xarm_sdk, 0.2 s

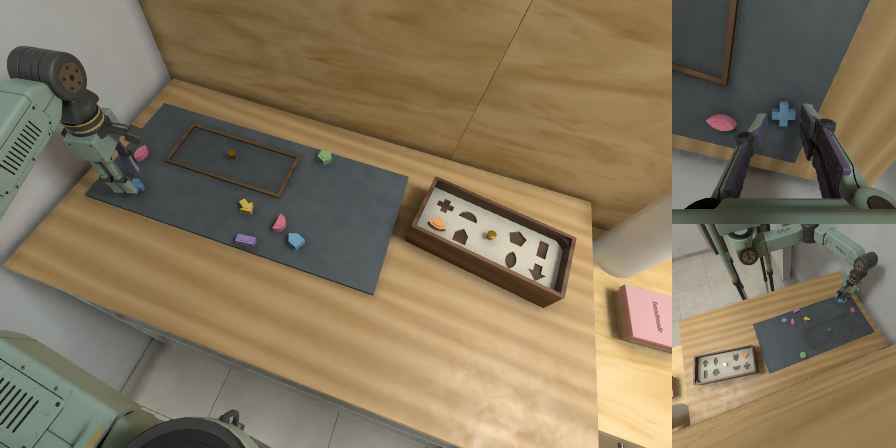R 608 452 57, 0 0 -100, -95 -30 0, 42. Base. Camera 321 -78 660, 48 12 -87, 33 -94 5
arm.set_servo_cartesian([608.2, 452.0, 56.6, -180.0, 0.2, -72.5])
arm.set_gripper_position(295)
base.move(0.0, 0.0, 0.0)

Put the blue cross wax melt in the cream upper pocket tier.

arm.set_servo_cartesian([607.8, 451.1, 49.6, -179.9, 0.2, -72.5])
